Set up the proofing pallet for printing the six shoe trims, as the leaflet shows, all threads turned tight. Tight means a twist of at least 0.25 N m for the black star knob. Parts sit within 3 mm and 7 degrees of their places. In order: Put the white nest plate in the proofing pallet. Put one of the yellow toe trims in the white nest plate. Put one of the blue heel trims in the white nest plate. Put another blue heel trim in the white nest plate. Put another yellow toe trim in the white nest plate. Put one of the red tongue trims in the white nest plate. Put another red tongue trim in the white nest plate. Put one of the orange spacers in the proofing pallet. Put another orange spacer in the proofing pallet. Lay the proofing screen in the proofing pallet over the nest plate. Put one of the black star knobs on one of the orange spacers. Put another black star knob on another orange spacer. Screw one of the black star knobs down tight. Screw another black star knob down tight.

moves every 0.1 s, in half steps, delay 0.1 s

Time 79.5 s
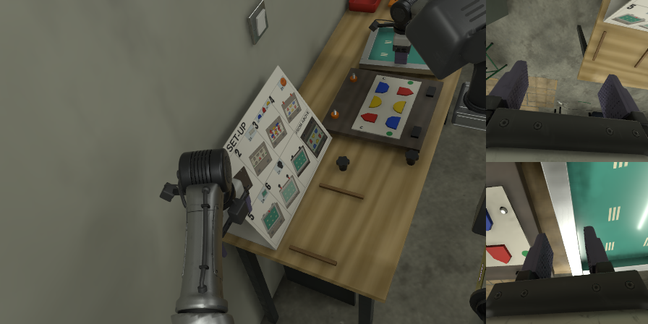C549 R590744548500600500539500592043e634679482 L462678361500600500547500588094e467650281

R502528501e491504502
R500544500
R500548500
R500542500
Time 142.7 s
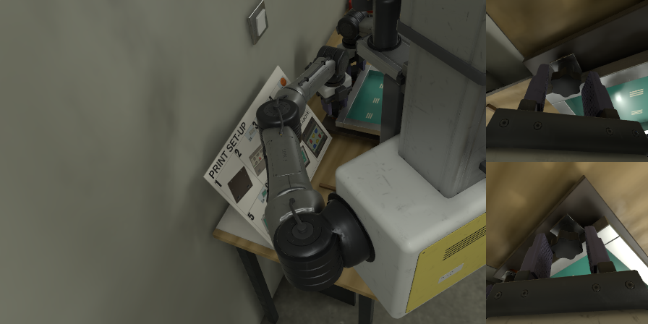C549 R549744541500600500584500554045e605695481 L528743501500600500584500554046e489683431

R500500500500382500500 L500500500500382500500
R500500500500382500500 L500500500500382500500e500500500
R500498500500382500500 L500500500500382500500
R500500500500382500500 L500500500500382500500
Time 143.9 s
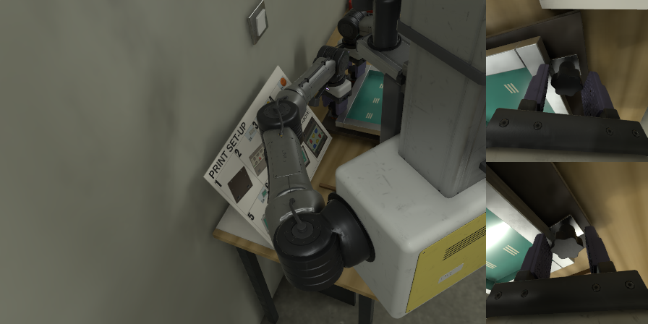C549 R549743540500600500439500579045e606691482 L528743501500600500439500579046e489684431

hold
hold
hold
hold
R499500502500528500500 L500500500500528500500
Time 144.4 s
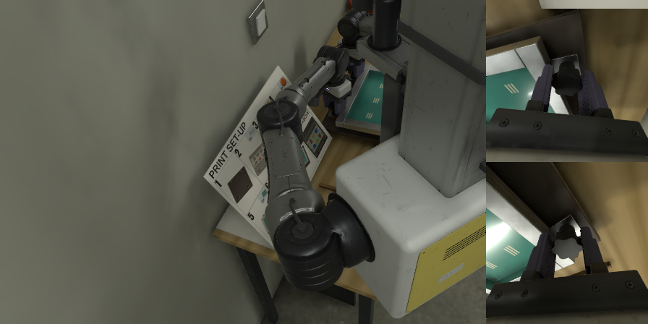C549 R549743540500600500439500580035e606691482 L528743501500600500440500580035e489684431

R499500502500574500500 L498500499500574500500
R499500502500606500500 L498500499500606500500
R499500502500618500500 L498500499500618500500e498496501
R499500502500620500500 L498500499500618500500
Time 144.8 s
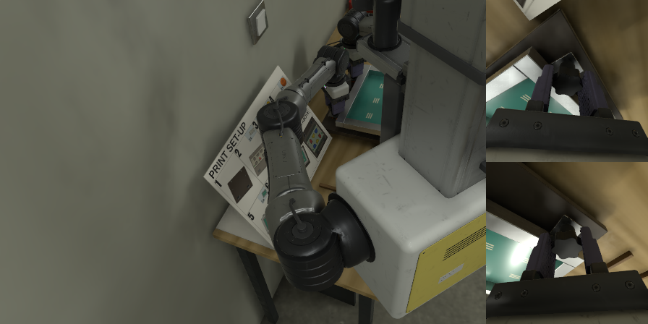C549 R549743540500600500477500597035e606692482 L528743501500600500478500598035e489684431

R500500500500620500500 L498500501500618500500
R500500500500618500500e501504498 L499500502500618500500
R500500500500618500500 L499500502500618500500
R500500500500618500500 L499500502500618500500e501494502
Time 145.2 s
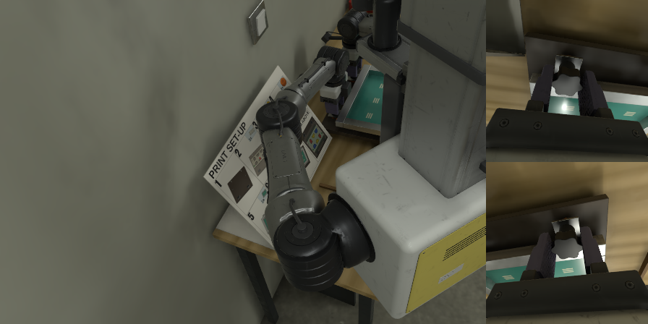C549 R549744541500600500557500582035e605694481 L528743501500600500557500582035e489684431

R500500500500620500500 L499500504500620500500
R500500500500618500500 L499500504500620500500
R500500500500618500500 L501500504500618500500
R500500500500618500500e497508497 L501500504500618500500e504494501
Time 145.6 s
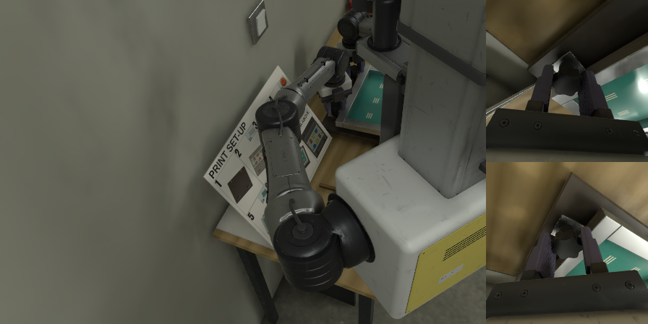C549 R549744541500600500599500513035e605696481 L528744500500600500599500512035e488683431

R500500500500618500500 L501500504500618500500
R500500500500590500500 L501500504500590500500
R500500500500546500500 L503500503500544500500
L503500503500512500500
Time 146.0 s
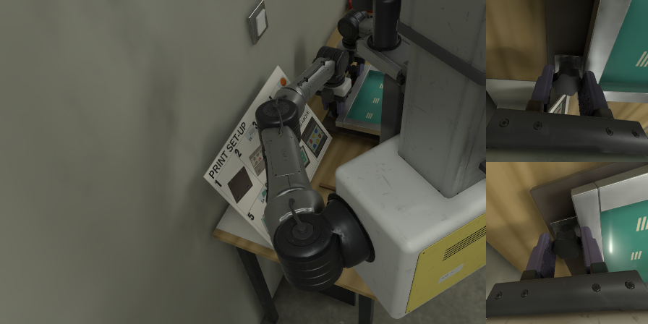C549 R549744541500600500580500440035e604698480 L528744500500600500580500440035e488683431

hold
hold
L501500502500500500500
hold
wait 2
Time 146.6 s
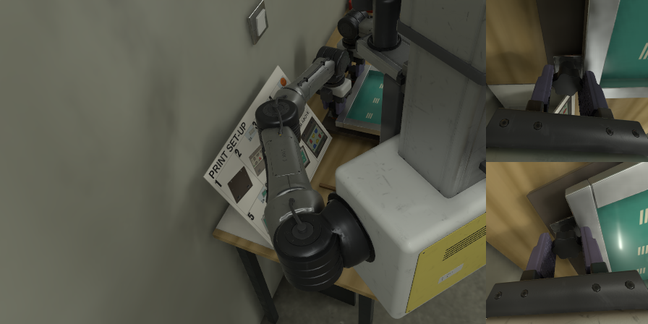C549 R549744541500600500576500435035e604698480 L528744500500600500576500435035e488683431

hold
R500500500500498500511 L501500502500498500511
hold
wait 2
L501500498500500500500
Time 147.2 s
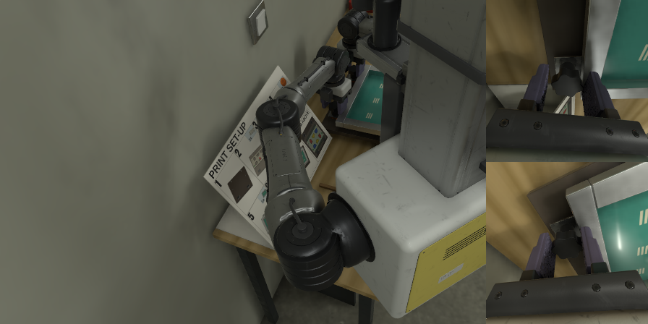C549 R549744541500600500577500436041e604698480 L528744501500600500576500435046e488683431

hold
R500500500500480500500 L500500500500478500500
R499500502500436500500 L501500502500434500500
R499500502500400500500 L502500501500398500500
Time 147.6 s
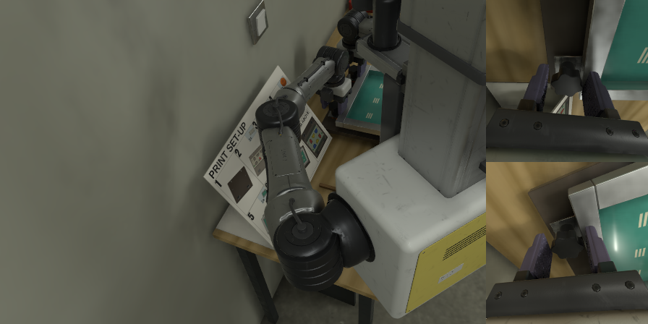C549 R549744540500600500583500444046e604698480 L528744501500600500583500444046e488683431

R500500500500384500500 L502500501500384500500e502500501
R500498500500382500500 L500500500500382500500
R500498500500382500500 L499500502500382500500
R500500500500382500500e505484504 L500500500500382500500
